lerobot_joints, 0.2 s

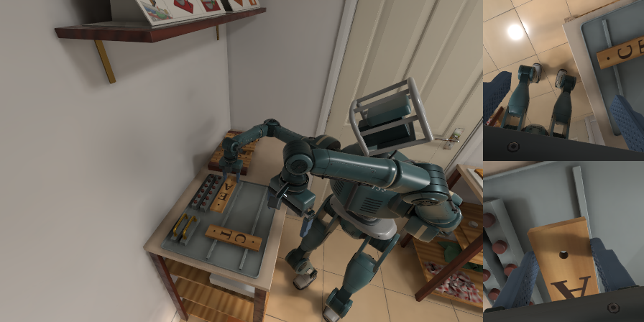R joints 108 95 -102 106 -90 95 -23, 344 -503 97, 1 0 -100, -56 83 -1, 58. L joints 138 -10 -127 45 -27 99 -137, 480 -34 359, 0 0 -100, 0 -100 0, 110. Torso joints 357. Base. Camera 814 199 854, -48 -63 -60, -79 61 -1
{"right_j1.pos": 107.7, "right_j2.pos": 94.7, "right_j3.pos": -102.3, "right_j4.pos": 105.6, "right_j5.pos": -90.2, "right_j6.pos": 95.1, "right_j7.pos": -23.3, "right_grip.pos": 53, "left_j1.pos": 138.4, "left_j2.pos": -9.8, "left_j3.pos": -127.3, "left_j4.pos": 45.2, "left_j5.pos": -27.1, "left_j6.pos": 99.3, "left_j7.pos": -136.7, "left_grip.pos": 100, "t1.pos": 357.4, "forward.pos": 0.0, "left.pos": 0.0, "turn_left.pos": 0.0}

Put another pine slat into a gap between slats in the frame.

{"right_j1.pos": 107.1, "right_j2.pos": 103.5, "right_j3.pos": -99.4, "right_j4.pos": 107.1, "right_j5.pos": -92.0, "right_j6.pos": 98.2, "right_j7.pos": -15.8, "right_grip.pos": 44, "left_j1.pos": 138.5, "left_j2.pos": -9.8, "left_j3.pos": -127.3, "left_j4.pos": 45.2, "left_j5.pos": -27.1, "left_j6.pos": 99.3, "left_j7.pos": -136.7, "left_grip.pos": 100, "t1.pos": 357.4, "forward.pos": -0.2, "left.pos": -0.1, "turn_left.pos": 0.0}
